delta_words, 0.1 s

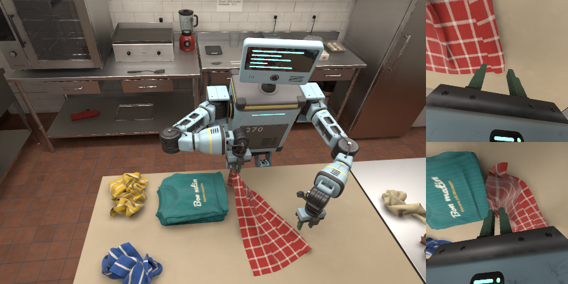R 144 959 867, 0 100 -1, 98 0 21, 11. L 447 1057 625, 0 100 0, 98 0 19, 45. Base. Camera 2004, 2 67 75, 100 -3 0

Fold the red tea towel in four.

R right 16 away 1 tipaway 0 close 5 L left 1 B500487500
